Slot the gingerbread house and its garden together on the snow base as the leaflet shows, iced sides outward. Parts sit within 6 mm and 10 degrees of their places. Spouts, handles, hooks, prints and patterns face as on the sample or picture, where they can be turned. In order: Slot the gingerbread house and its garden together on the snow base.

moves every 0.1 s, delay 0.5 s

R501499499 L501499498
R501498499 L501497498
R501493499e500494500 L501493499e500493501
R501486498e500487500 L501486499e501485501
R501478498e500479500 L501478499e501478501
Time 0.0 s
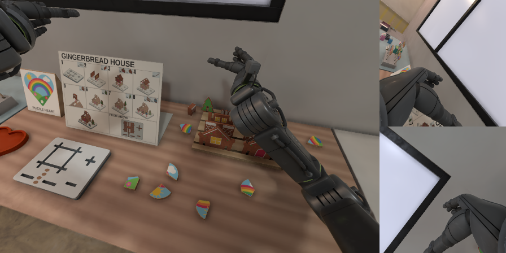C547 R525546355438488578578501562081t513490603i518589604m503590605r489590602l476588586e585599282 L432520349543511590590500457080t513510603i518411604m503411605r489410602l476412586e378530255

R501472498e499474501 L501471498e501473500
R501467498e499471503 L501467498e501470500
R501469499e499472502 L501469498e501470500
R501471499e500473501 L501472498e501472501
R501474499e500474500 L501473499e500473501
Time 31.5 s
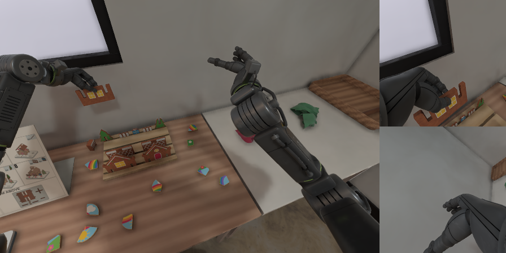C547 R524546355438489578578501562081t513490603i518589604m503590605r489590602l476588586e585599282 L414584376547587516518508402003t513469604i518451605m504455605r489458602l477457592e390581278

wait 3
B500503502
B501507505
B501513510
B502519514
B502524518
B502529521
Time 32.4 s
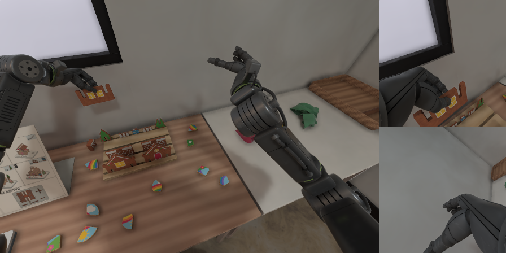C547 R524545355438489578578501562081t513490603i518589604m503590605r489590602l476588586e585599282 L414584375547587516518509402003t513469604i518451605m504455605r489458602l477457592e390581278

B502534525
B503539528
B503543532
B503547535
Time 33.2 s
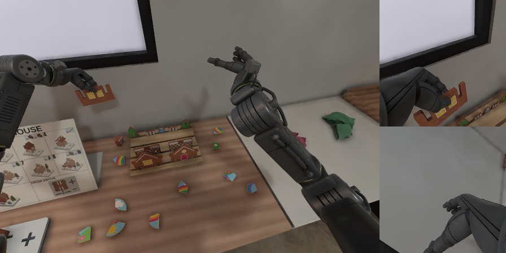C547 R524545355438488578578501562081t513490603i518589604m503590605r489590602l476588586e587599280 L414584375547587516518509402003t513469604i518451605m504455605r489458602l477457592e392581279

B503562546
B503564547
B504566549
B504567550
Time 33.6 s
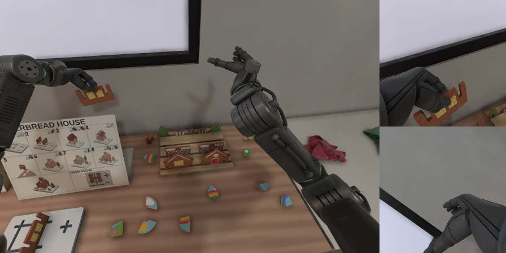C547 R524546355438489578578501562081t513490603i518589604m503590605r489590602l476588586e588599280 L414584375547587516518509402003t513469604i518451605m504455605r489458602l477457592e394581279

B504567549
B503567549
B503566549
Lt498488496 B503565549
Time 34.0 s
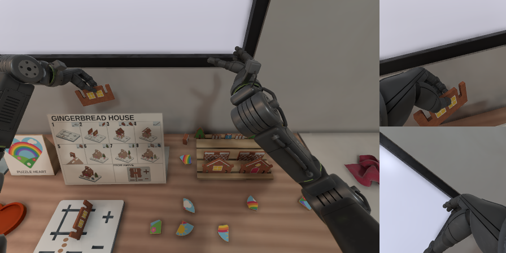C547 R524545355438489578578501562081t513490603i518589604m503590605r489590602l476588586e589599279 L414584375547587516518509402003t513469604i518451605m504455605r489458602l477457592e394581279

B504564547
B504562546
B503560544
B503557543
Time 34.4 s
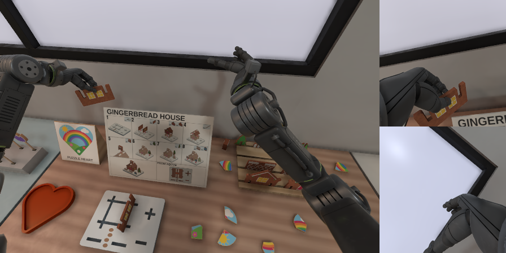C547 R524546355438489578578501562081t513490603i518589604m503590605r489590602l476588586e589599279 L414584375547587516518508402003t513469604i518451605m504455605r489458602l477457592e395581278

B503554540
B503550538
B503547534
B503543531
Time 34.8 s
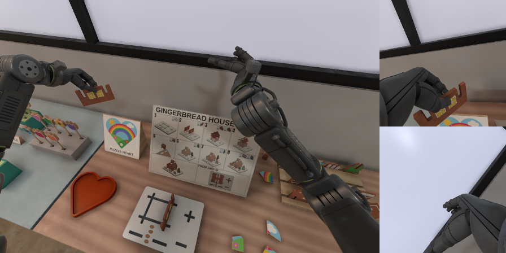C547 R525546355438489578578501562081t513490603i518589604m503590605r489590602l476588586e589599279 L414584375547587516518508402003t513469604i518452605m504455605r489458602l477457592e395581279

B503538528
B503533525
B503528521
B502523517
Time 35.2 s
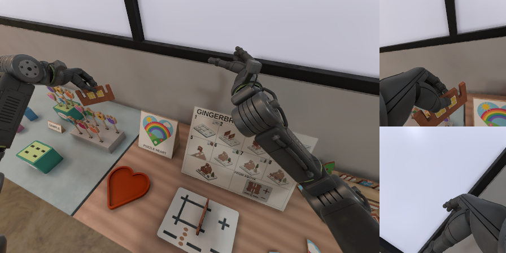C547 R525545355438489578578501562081t513490603i518589604m503590605r489590602l476588586e589599280 L414584375547587516518509402003t513469604i518452605m504455605r489458602l477457592e394581279

B501518513
B501513509
B501507505
hold
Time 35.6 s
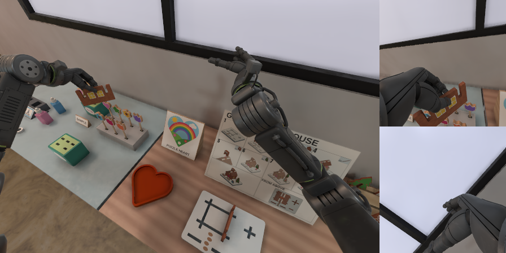C547 R525545355438489578578501562081t513490603i518589604m503590605r489590602l476588586e588599280 L414584375547587516518509402003t513469604i518452605m504455605r489458602l477457592e393581278

hold
hold
hold
hold
